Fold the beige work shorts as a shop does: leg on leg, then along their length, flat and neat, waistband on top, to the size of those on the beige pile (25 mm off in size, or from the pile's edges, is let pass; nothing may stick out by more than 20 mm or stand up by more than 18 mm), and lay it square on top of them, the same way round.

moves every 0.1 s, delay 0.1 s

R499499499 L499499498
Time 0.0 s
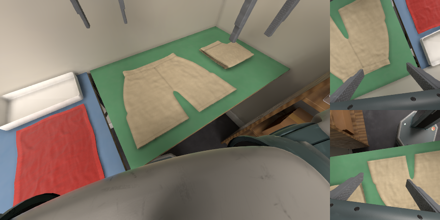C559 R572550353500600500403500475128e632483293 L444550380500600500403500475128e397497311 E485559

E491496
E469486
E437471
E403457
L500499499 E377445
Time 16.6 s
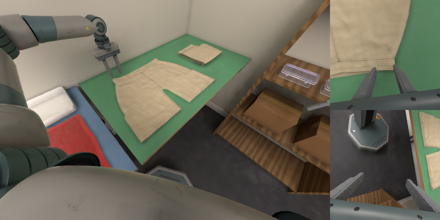C554 R622580292461591515461469587128e661541200 L421614407500600500427500432050e375532337 E514554

R464514519495505508500e504539539
R462511521495503507500e502534545
R459509522494502505500e501529548
R457506522494502504500e498523553
R456503521494501502500e497517553
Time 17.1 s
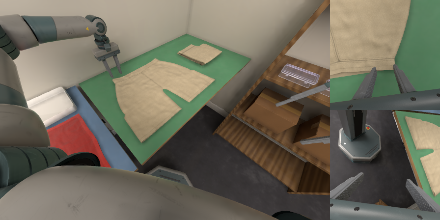C554 R606587301451586511471472592128e663558218 L421614407500600500427500432050e375532337 E514554

R456501520495501501500e494513554
R457499518495500499500e492505556
R457497516495500498500e490500556
R458496514495499496500e489494555
R460495512495499495500e486490555
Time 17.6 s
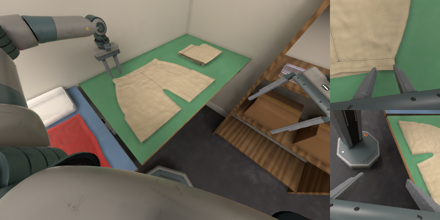C554 R587587310451587503473481594128e661563242 L421614407500600500427500432050e374532337 E514554

R462494510496500493500e486486551
R465494509497500492500e484482549
R468494507498500491500e482480547
R470494505498500491500e481476543 Le503498502
R473495504498501490500e481474540 Le503497502
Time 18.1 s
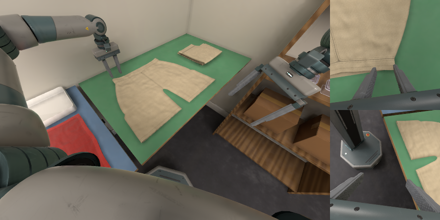C554 R570585316461592496470491595128e655555266 L421614407500600500427500432050e375532336 E514554

R476495503499502490500e480472536 Le503497502
R480495503500502489500e481472532
R482495502501502490500e479471529
R485495501501502490500e480474526
R487496500501502490500e482474522
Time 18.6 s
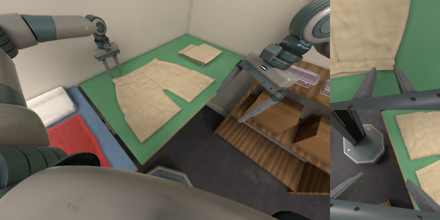C554 R559584318477597495472498596128e646543282 L421614407500600500427500432050e375531336 E514554

R490496501501502491500e482474519
R492496500502502491500e484476516
R494496500502502492500e484479514
R495497500502502493500e486483512
R496498500502502494500e487485510
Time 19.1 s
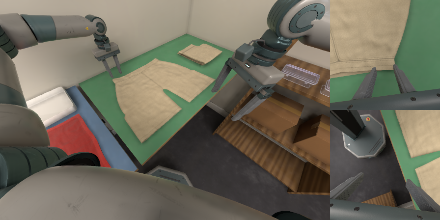C554 R554582318491600498475500597128e638531291 L421615407500600500427500432050e375531336 E514554

R497498500502502495500e489487508
R499498499501501496500
R500498499501501497500
R500499499
R500499499
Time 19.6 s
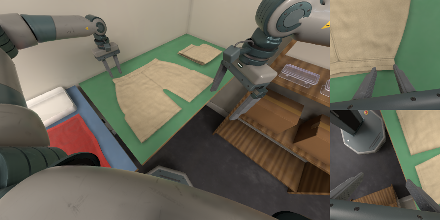C554 R553581319499600500477500597128e634525294 L421615407500600500427500432050e375531336 E514554

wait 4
R501499498
hold
hold
R501499498
hold
hold
R493499499500503500496
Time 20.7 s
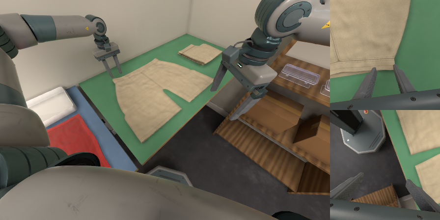C554 R553581319500600500478500597128e634525294 L421615407500600500427500432050e375531336 E514554

R484500498500506500492e487494511
R477500498500508500500e481491515
R473501497500509500494
R471502497500511500500
R470503497500512500494
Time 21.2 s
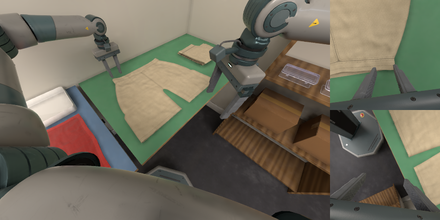C554 R546581318500600500486500599114e628521299 L421614407500600500427500432050e375531336 E514554

R468504497500513500500
R466505496501513500494
R464506495501513501500
R463507495500514501493
R463509495500515501500
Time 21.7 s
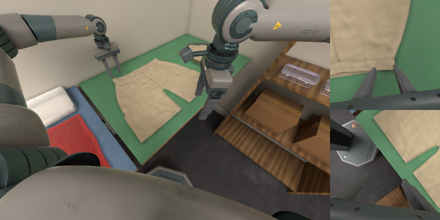C554 R531584317501600500507500600102e614518308 L421614407500600500427500432050e375531336 E514554

R463511494500516500493e463495518
R462512494500516500500
R462513494500516500492
R462514493501516501500
R463515493501516501493
